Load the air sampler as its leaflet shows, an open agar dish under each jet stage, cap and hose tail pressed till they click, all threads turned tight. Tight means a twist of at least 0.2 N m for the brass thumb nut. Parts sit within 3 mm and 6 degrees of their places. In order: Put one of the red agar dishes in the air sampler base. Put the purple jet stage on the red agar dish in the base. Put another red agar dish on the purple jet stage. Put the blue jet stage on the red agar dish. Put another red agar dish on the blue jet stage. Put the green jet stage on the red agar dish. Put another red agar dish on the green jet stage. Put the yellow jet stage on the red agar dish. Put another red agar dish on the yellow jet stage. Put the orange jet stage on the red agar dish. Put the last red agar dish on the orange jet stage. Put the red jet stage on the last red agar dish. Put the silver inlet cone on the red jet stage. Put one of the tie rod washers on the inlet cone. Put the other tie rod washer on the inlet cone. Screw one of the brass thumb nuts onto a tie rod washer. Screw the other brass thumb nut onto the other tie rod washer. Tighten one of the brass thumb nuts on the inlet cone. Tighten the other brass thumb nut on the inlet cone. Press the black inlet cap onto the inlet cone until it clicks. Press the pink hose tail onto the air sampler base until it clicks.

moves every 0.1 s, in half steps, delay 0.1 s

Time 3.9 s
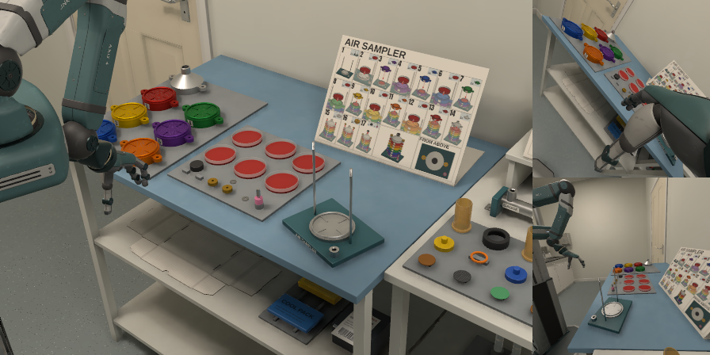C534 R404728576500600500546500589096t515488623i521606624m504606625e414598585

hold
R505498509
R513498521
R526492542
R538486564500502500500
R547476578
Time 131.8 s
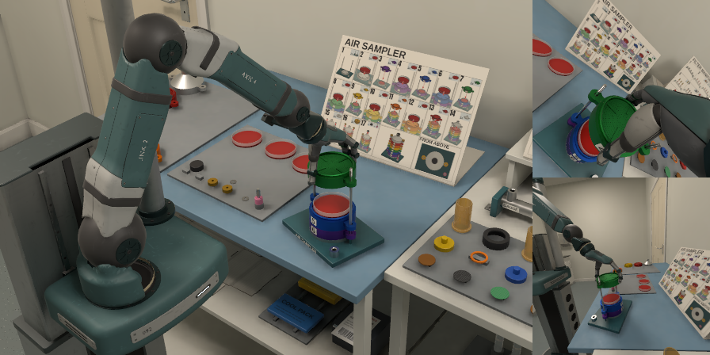C534 R517727587501600501576498565096t515494625i521612620m504611623e446619521

R500542500
R500540500
R498540501
R498540499
R500540500
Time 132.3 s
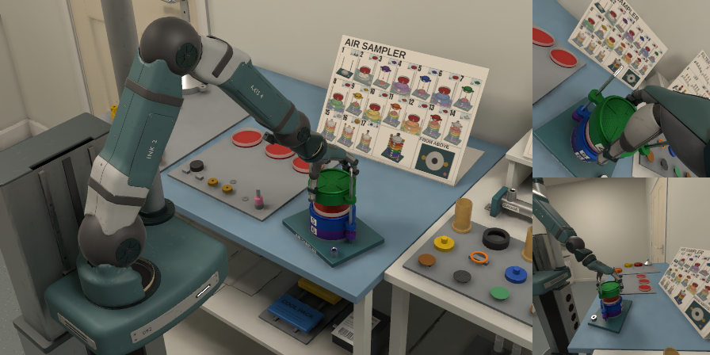C534 R516738587501600501576498565096t515494625i521612620m504611623e451623526

R500536500
R500532500
R499524498
R499518498
hold
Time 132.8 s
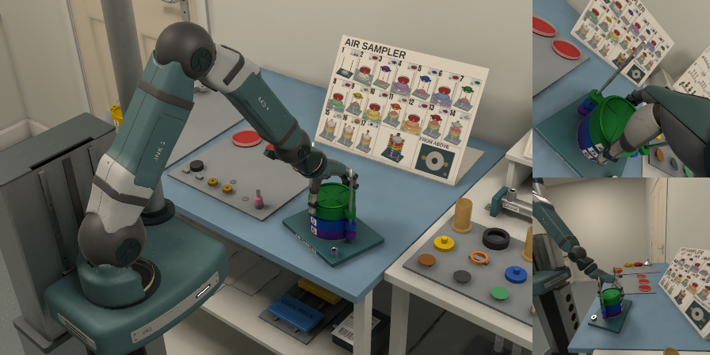C534 R517747587501600501576498565096t515494625i521612620m504611623e455626529

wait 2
R500502500t501530502i499482505m501486502
Rt500510502i500494502m500495501
Rt500499500i500501499m500501499
Rt500497499i500503498m500503498
Rt500497499i500505497m500505497
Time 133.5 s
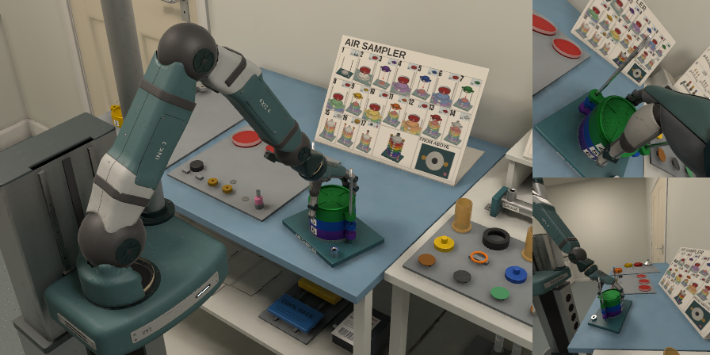C534 R517748587501600501576499565096t514491624i522614619m503612623e455626529

Rt500487494i500512491m500511492
Rt500484491i500510493m501508494
Rt500488493i500503498m501502498
Ri500495504
Rt501499499i500493505m500497502
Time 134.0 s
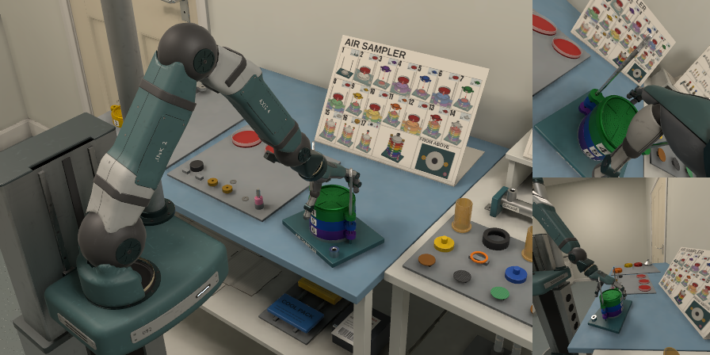C534 R517748587501600501576498565096t515476616i522624613m504620617e455626529

R500496500
R500480500
R500460500
R499434498
R499414498
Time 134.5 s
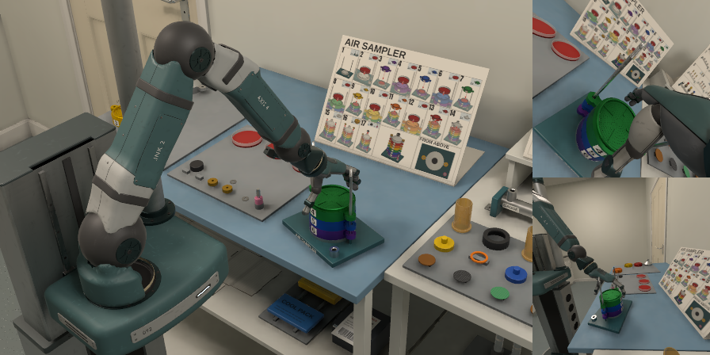C534 R517742587501600501576498565096t516476616i521618617m504618618e451623526

R500402500
R502400501t500501501i500495504m500494504
R517404501500502500500t500510506i500489507m500488507
R535410500498504501500i500488507m500488506
R561428500498508501500t500509505i500492504m500495503
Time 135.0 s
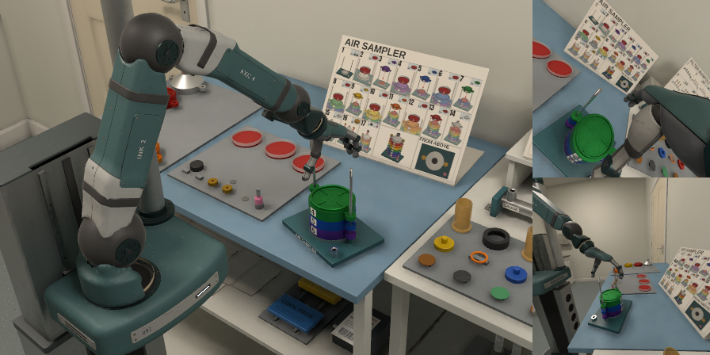C534 R519717587502600501577498564096t515480619i521611622m504610623e442616517

R580452501499510502500t500506503i500496502m500497501
R590476502499512502500t500504500i499493502m500495501
R588492500500510500500t500499499i500499500m500498500
R571498499499508498500t500507502i500497501m500498501
R549500497t500500501i500503499m500502500
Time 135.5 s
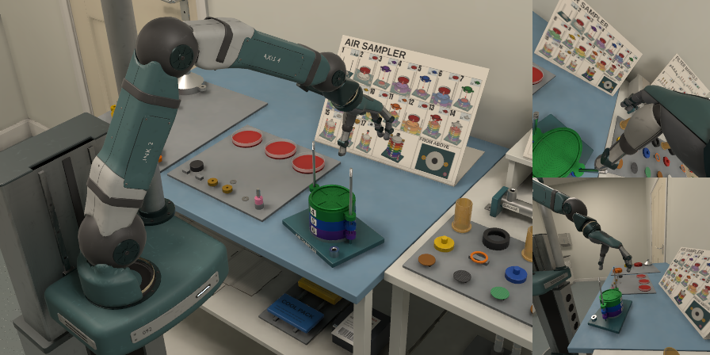C534 R539708587500600500582500557096t515488622i521602625m504604625e452621521

R525500499t500501501
hold
hold
hold
hold
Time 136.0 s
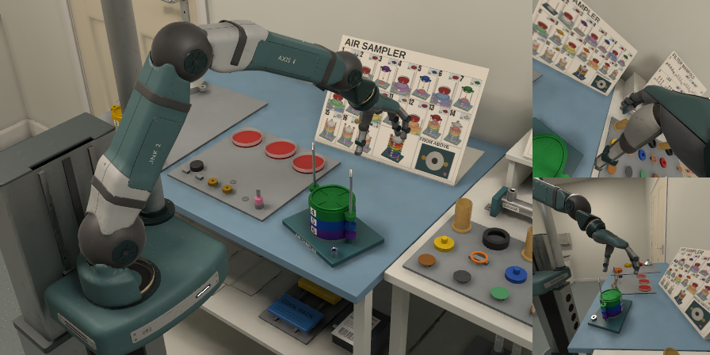C534 R544708587500600500583500556096t515489623i521605624m504605625e454623522

hold
B498500501
B491500507
B480500515
B468499523
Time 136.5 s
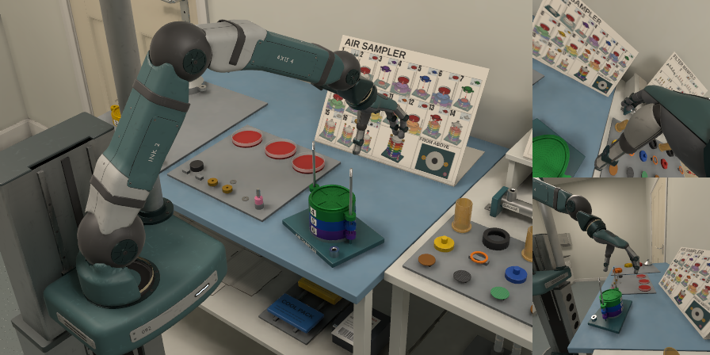C534 R540709592500600500582500558096t515489623i521605624m504605625e451623525

B459499530
B451498535
R500498500 B443498540
B437498544
B433497548
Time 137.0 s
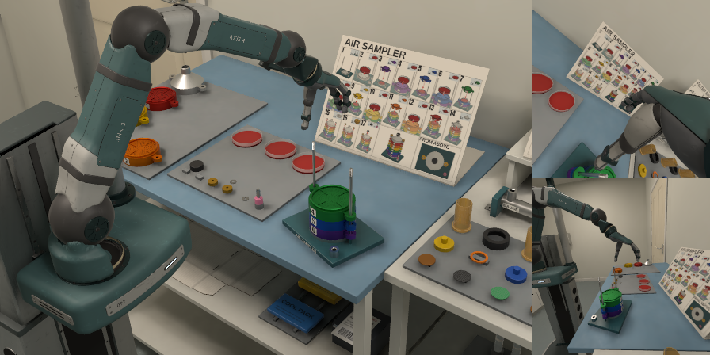C534 R507708626500600500573500568096t515489623i521605624m504605625e428623548

R498500499 B431497551
R498500499 B430497551
B431497549
B433497548
B438497544
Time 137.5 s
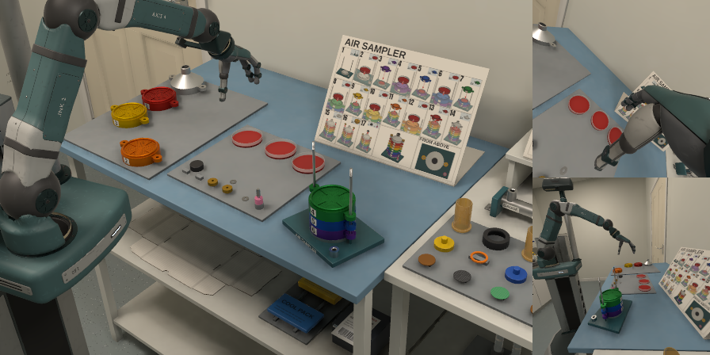C534 R454708664500600500559500580096t515489623i521605624m504605625e391623573

B445498539
B452498533
R504500499 B461499527
R502500499 B471499520
B482499513
